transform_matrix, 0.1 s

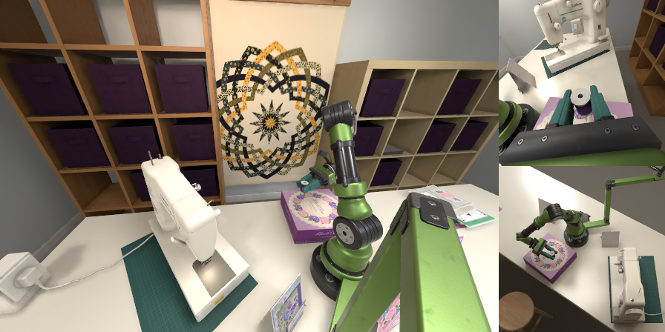R 209 -159 175, 50 76 -41, 84 -55 0, 32. Camera 36 428 575, 54 -70 -47, -79 -61 0
matrix: 0.225 0.836 0.500 0.209 0.347 -0.548 0.761 -0.159 0.911 0.002 -0.413 0.175; gripper: 0.032

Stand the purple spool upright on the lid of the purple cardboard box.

matrix: 0.227 0.842 0.489 0.195 0.356 -0.539 0.763 -0.174 0.907 0.000 -0.422 0.143; gripper: 0.027
